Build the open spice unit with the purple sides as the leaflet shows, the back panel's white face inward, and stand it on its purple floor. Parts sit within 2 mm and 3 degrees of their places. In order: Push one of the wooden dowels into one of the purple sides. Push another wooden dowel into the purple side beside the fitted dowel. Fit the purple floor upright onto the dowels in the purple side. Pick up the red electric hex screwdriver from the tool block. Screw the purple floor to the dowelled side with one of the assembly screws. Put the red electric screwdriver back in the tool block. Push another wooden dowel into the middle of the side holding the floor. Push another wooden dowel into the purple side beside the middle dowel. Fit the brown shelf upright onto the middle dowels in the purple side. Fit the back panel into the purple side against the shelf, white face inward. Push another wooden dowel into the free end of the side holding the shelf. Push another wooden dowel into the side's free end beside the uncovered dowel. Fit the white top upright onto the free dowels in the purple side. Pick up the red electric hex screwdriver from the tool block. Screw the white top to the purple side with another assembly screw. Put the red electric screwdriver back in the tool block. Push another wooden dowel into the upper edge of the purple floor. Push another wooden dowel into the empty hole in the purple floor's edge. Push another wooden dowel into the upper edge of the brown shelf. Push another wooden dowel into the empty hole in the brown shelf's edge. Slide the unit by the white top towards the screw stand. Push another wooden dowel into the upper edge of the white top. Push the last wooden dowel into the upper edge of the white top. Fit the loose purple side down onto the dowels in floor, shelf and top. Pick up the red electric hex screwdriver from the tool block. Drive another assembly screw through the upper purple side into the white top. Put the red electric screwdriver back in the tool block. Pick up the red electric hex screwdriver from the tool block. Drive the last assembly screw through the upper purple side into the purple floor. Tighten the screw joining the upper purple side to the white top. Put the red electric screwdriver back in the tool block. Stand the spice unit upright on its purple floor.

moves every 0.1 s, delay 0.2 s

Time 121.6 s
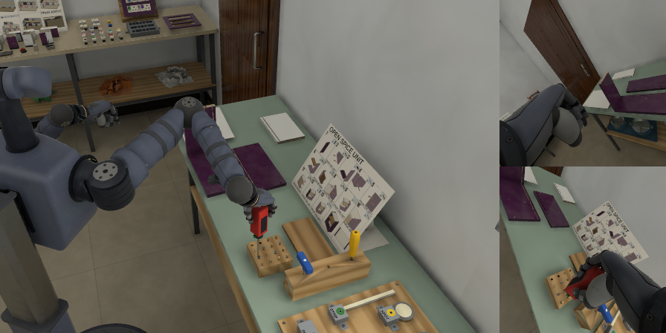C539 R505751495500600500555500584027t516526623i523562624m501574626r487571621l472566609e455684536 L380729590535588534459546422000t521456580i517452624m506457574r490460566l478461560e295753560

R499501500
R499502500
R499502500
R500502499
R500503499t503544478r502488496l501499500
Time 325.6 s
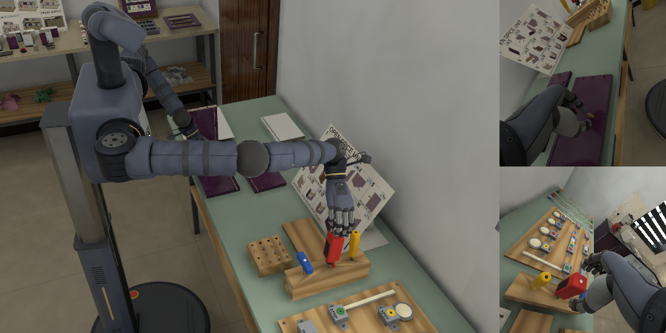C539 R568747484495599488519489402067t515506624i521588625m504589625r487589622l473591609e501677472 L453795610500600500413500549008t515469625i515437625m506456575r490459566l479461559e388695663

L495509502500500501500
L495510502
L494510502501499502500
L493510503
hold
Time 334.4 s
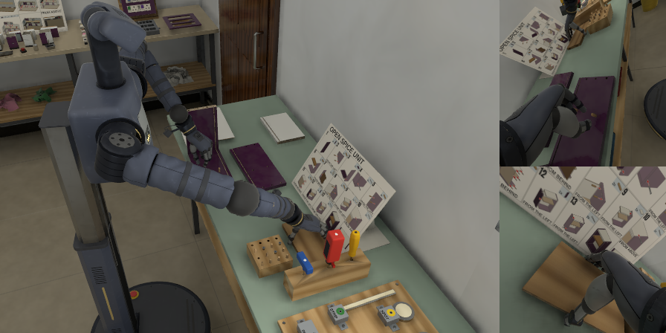C539 R552807525502600500593498536096t515481620i521612621m504611623r487609620l472601604e496705466 L451791611500600500413500549008t515469625i515437626m506456575r490459566l479461559e388689664

R474505520499486502500
R475505520499486502500e499504503
R475505521499486502500t498514504i501484506e498506503
R475505519500486502500e499505503
R474505520500485502500e499504505
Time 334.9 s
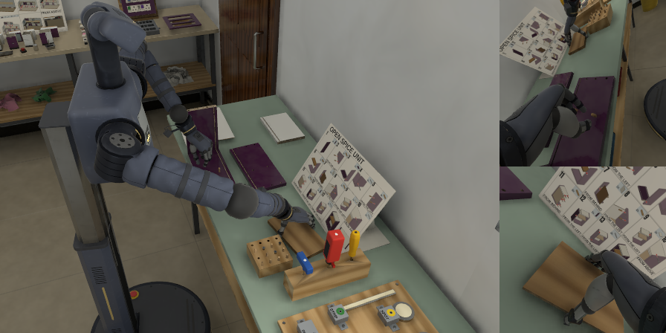C539 R540807535502600500582498558096t516482620i520612621m503610624r487609620l472601604e495707464 L451791611500600500413500549008t515469625i515437626m506456575r490459566l479461559e388689664

R474505519499486502500
R472505515499489502500
R472505509499492501500
R480505504
R490505501
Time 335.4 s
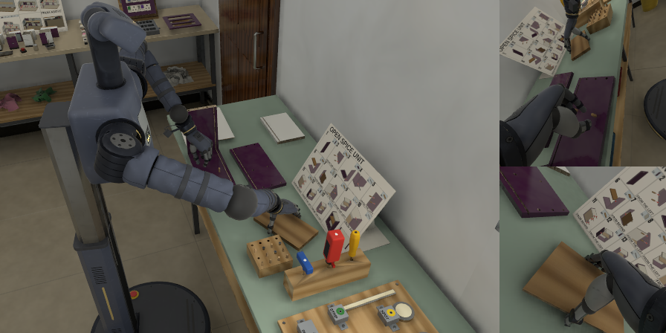C539 R529807544502600501567498574096t514481620i521611622m503610624r487609620l472601604e494708465 L451791611500600500413500549008t515469625i515437626m506456575r490459566l479461559e388689664

hold
Rt501511503i500489504m501498500r500497501
Rt500504501i500496501m500499500r500499500
Rt500499500i500501500m500501500r500501500l500501500
Rt500497498i500502499m500502499r500502499l500502499
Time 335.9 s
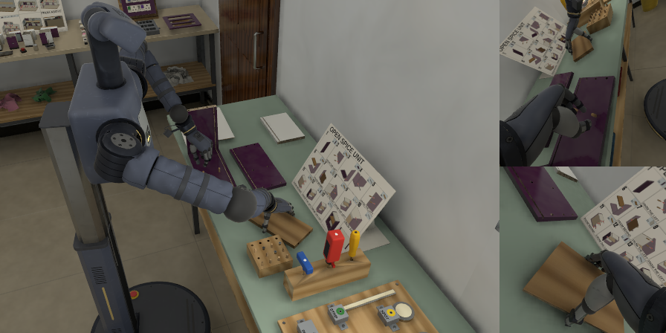C539 R525807546502600501565498576096t513481620i521612622m503610623r487609620l472601604e494709465 L451791611500600500413500549008t515469625i515437626m506456575r490459566l479461559e388689664

Rt500496497i500503498m500503498r500503498l500503498
Rt500496497i500503498m501504498r500504497l500504498
Rt501494496i500509493m502511493r500509494l499516488
Rt500495497i500506495m503511493
Rt500498498i500503497m502508494
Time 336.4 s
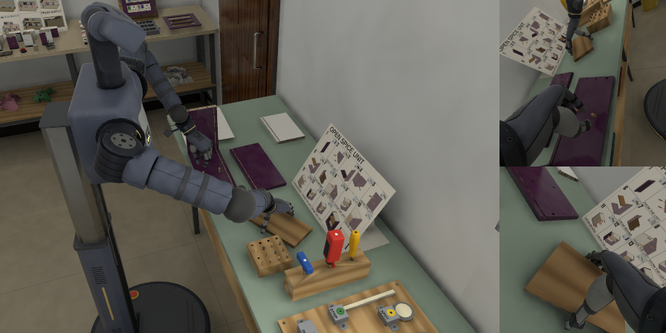C539 R524807545502600501564498577096t513477617i521616619m502614621r487614618l472603603e494710464 L451791611500600500413500549008t515469625i515437626m506456575r490459566l479461559e388689664

R500500500500500501500t501500499m500500499
R499498500m500497502l500501499
R499489499i500499500
R500479499
R500474500
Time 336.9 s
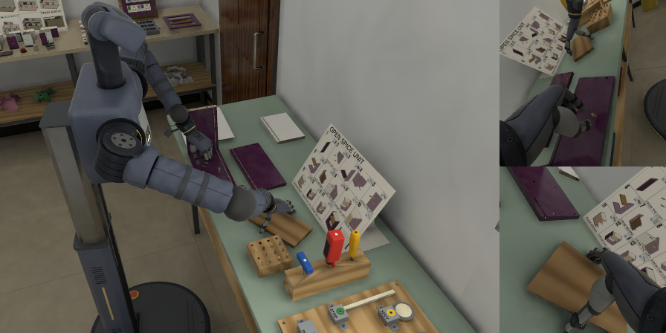C539 R523807545500600500564500577096t515474614i521621615m504621616r487621613l472616593e494709465 L451791611500600500413500549008t515469625i515437626m506456575r490459566l479461559e388689664

R500476500
R500485500
hold
hold
hold
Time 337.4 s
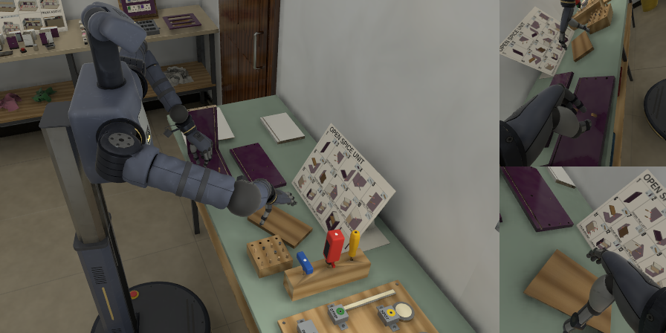C539 R523797545501600500564499577096t515474614i521620615m504620616r487621613l472616594e496701462 L451791611500600500413500549008t515469625i515437626m506456575r490459566l479461559e388689664

hold
Lt504499500i500495500m500500501
Lt528486496i499478501m499499514r500501507l500500501
Lt546468484i501447492m497470546r499493532l499500516
Lt546452468i505435479m495418543r494453553l493479540
Lt521445458i508448476m497399514r494408533l482437537
Lt495453462i509470479m501424486r494408502l481423513
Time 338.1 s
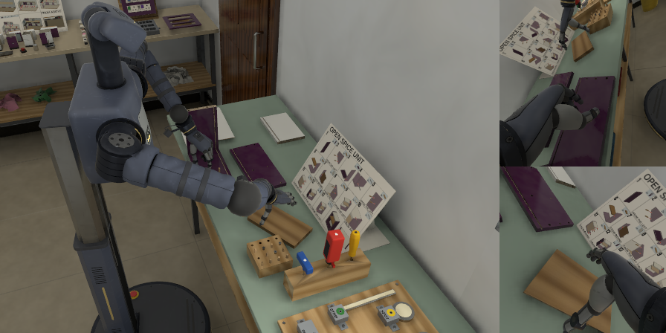C539 R523797545500600500564500577096t515474614i521620615m504620616r487621613l472616594e497701462 L451791611500600500413500549013t552450617i515401624m504445609r489459587l478462569e388689664

Lt489473477i507487489r496444482l487442490
Lt492492494i503499499m502493494l497477488
Lt499508506i495522518m500521513r500505504
Lt495522514i491555529m500569515r502545517l503520511
Lt484535513i492575523m501597482r505587497l510557508
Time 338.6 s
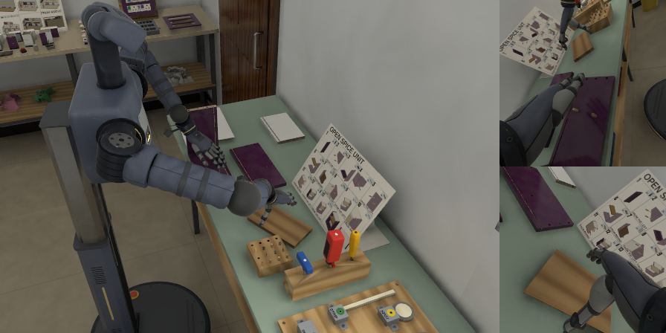C539 R523797545500600500564500577096t515474614i521620615m504620616r487621613l472616594e497701462 L451791611500600500413500549026t559398575i525361601m504353608r483361603l460383591e388689664

Lt470543503i498569508m502577455r507586460l516574479
Lt471537494m502536454r505551451l514555461
Lt480524495m501507477l509521462
Lt490510497i500504499m500501492
Lt494503496i500502499m500500497r500500494l501500493
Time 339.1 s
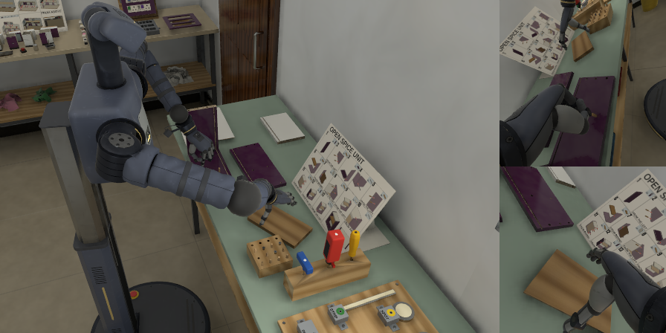C539 R523797545500600500564500577096t515474614i521620615m504620616r487621613l472616594e497701462 L451791611500600500413500549000t530448585i518450625m506456579r490460575l476461571e388689664

Rt505503502i501501500 Lr500500495
Rt532522506i502508496m500505500r500502499 Lt499501497
Rt557553499i503513492m500515497r499507496l498502498 Lt499501498i500501500
Rt559581480i504518486m500523492r497517491l494503497
Rt529595461i504513489m500526486r496519488l491505494
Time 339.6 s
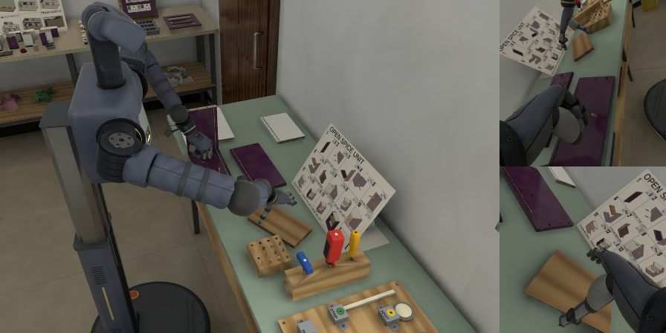C539 R523797545500600500564500577096t534484619i522625613m504624616r487622613l472616594e497701462 L451791611500600500413500549000t522455581i518452624m506456574r490460567l478461560e388689664

Rt490583457i503509491l491506492
Rt474552473i502505494r498507494
Rt478521491i499500501m500501500l496504495
Rt491497506i493477519m499482514r500492507l498499500 Li500499500
Rt492479514i490445530m499428520r502452521l501480512
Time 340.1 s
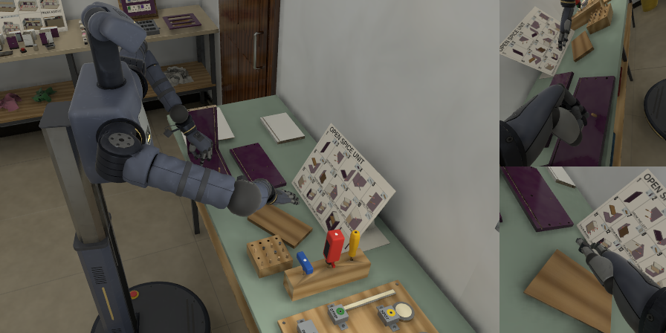C539 R523797545500600500564500577032t565601573i527642598m504653602r483643599l462620589e497701462 L451791611500600500413500549000t521456580i518453624m506456574r490460566l478461560e388689664

Rt483465514i492419523m501398488r505410502l510440511
Rt470456503i497429507m503416460r507411464l515423481
Rt470462497i501457498m502461456r506446451l513444460 Li499498501
Rt480476494i501486498l508478462
Rt490490495i500497499m500499494l504498481
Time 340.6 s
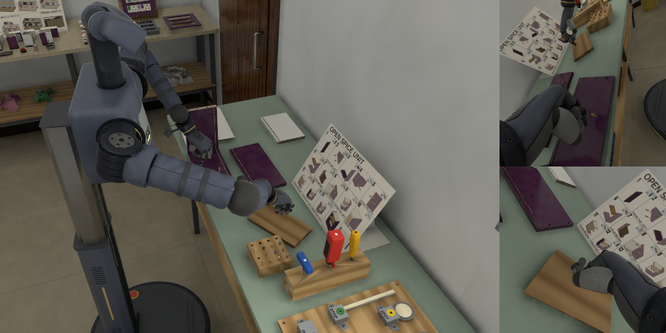C539 R523797545500600500564500577000t538563587i516557627m505547590r489546591l471547590e497701462 L451791611500600500413500549000t521456580i518454624m506456574r490460566l478461560e388689664

Rt496497497m500500495r500500494
R499500500i500497499r500500495
R498500501501500501500t499499498l500500499
R495500503502502503500t499500498
R491501505503504506500
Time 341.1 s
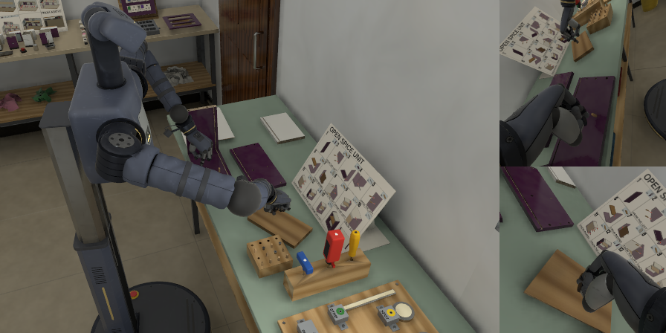C539 R523797545500600500564500577000t522544582i517548625m506544575r490540567l478539560e496701462 L451791611500600500413500549000t521456580i517452625m506456574r490460566l478461560e388689664

R487502507505505509500t499500499
R484501510506506511500
R481500512507508513500
R478500515509509515500
R475499517510511518500
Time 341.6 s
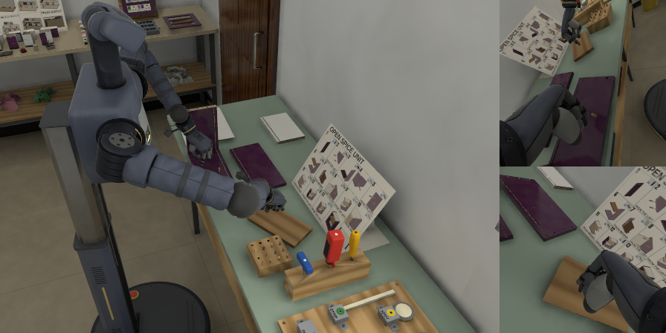C539 R516797550486599509570504571000t521544580i517547624m506544574r490540566l478539560e496703462 L451791611500600500413500549000t521456580i517452625m506456574r490460566l478461560e388689664

R474496519511512521500
R472493521512513523500
R473490523513515525500e493515496
R473486524514517527500e492518496
R475483525515518529500
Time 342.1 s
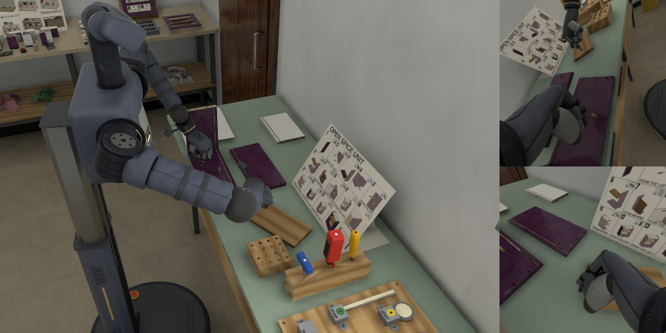C539 R503795559459586531580518558000t521544580i517547624m506544574r490540566l478539560e494708462 L451791611500600500413500549000t521456580i517452625m506456574r490460566l478461560e388689664

R478479525515520531500
R481477525515521533500
R486474525515522535500
R491472523516522537500
R497472520516523539500e489516498
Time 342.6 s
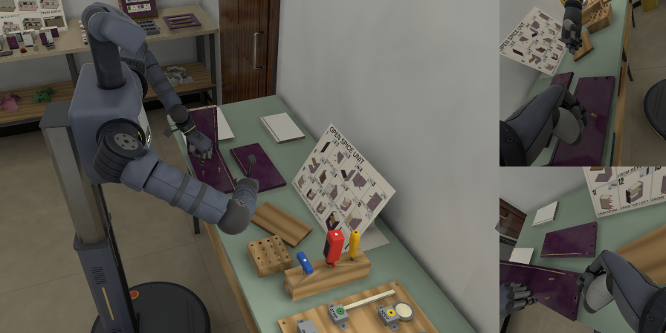C539 R489782576440537571576555536000t521544580i517547624m506544574r490540566l478539560e490717460 L451791611500600500413500549000t521456580i517452625m506456574r490460566l478461560e388689664

R504473516515525540500e488516498
R511473513515526542500e486518497
R517476509516526543500e485519497
R523479504516526543500
R529483499516527543500
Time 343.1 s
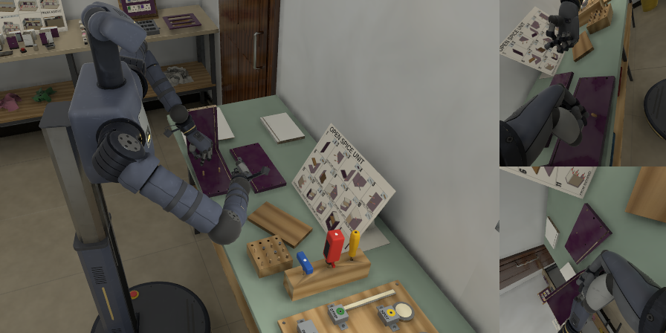C539 R492765586475477594534589530000t521544580i517547624m506544574r490540566l478539560e484726459 L451791611500600500413500549000t521456580i517452625m506456574r490460566l478461560e388689664

R532490494515528544500
R533497489515528544500e483516498
R531505484514528544500e481518498
R527514480513528545500e480518498
R521521477513526546500e481516498
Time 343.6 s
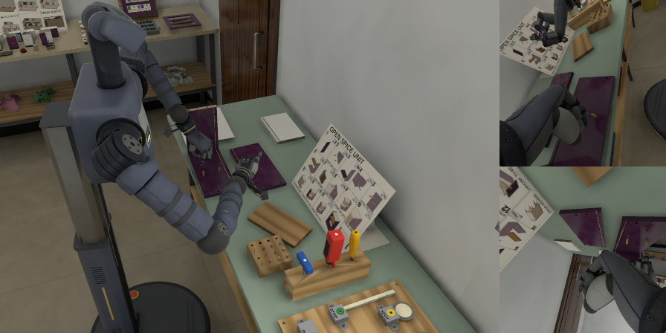C539 R511759583550463578480583552000t521544580i517547624m506544574r490540566l478539560e476735458 L451791611500600500413500549000t521456580i517452625m506456574r490460566l478461560e388689664

R514527476512525546500e480515498
R506532476511524546500e480514498
R497534478510522546500e480513498
R489534479510521545500e481513498
R481532482509519544500e481512498
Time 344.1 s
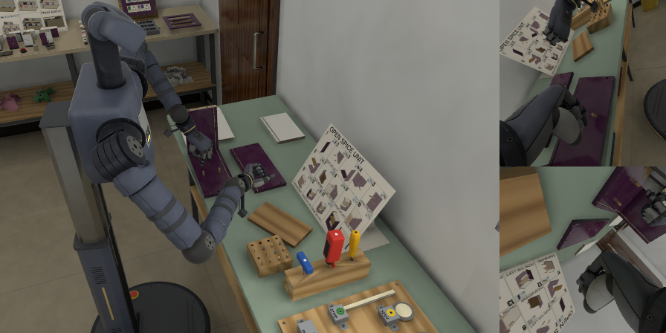C539 R521775569591516539458539582000t521544580i517547624m506544574r490540566l478539560e465743457 L451791611500600500413500549000t521456580i517452625m506456574r490460566l478461560e388689664

R475529484509517543500e481511498
R470524488509515542500e481509498
R466519490508514541500e481508498
R465513492508512539500e482508498
R466506494507510537500e484507499
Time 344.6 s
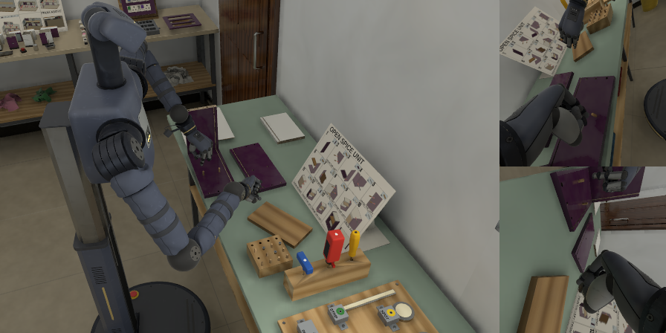C539 R507793559560577520474494596000t521544580i517547624m506544574r490540566l478539560e455749455 L451791611500600500413500549000t521456580i517452625m506456574r490460566l478461560e388689664

R472499493505506534500e486506501
R482491491503501526500e490505505
R494486489499496515500e495504507
R504484488497492505500e501502510
R511485488495490499500e504501511
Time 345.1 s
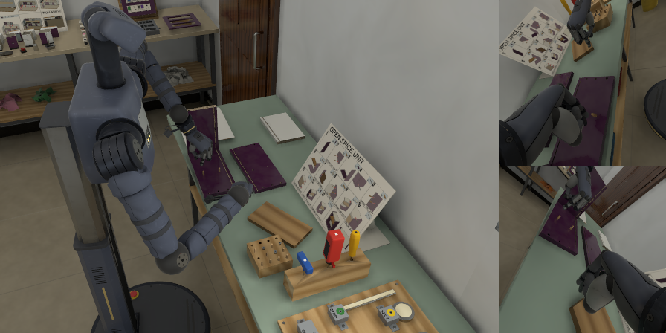C539 R491793555510597523494477597000t521544580i517547624m506544574r490540566l478539560e447753455 L451791611500600500413500549000t521456580i517452625m506456574r490460566l478461560e388689664

R512487487495490497500e505500511
R511489487495491496500e505500509
R510490488496492496500e505499508
R509490489497492497500e505499508
R507491490497493497500e504499507
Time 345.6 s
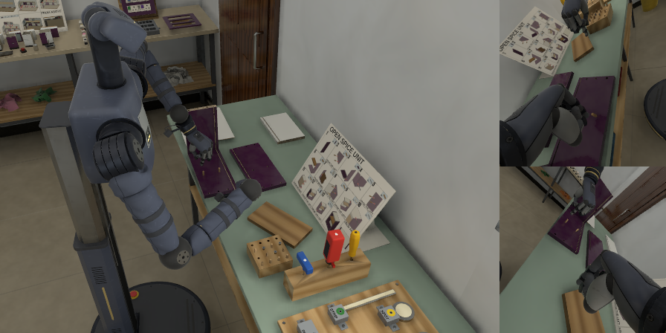C539 R496786548509598517477486596000t521544580i517547624m506544574r490540566l478539560e448753460 L451791611500600500413500549000t521456580i517452625m506456574r490460566l478461560e388689664

R506493492497495498500e503500506
R504495494498496499500e503500505
R503497495499497499500e502500503
R502498497499498499500e501499501
Re501499501
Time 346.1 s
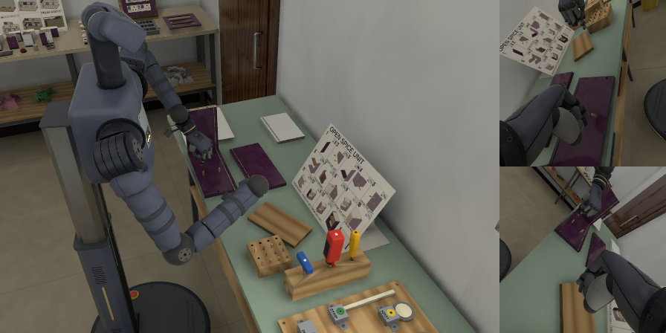C539 R500782543511598514467490594000t521544580i517547624m506544574r490540566l478539560e450753463 L451791611500600500413500549000t521456580i517452625m506456574r490460566l478461560e388689664

hold
hold
R499520499e502498491
R499538499e499499490
R500540498
R500530499
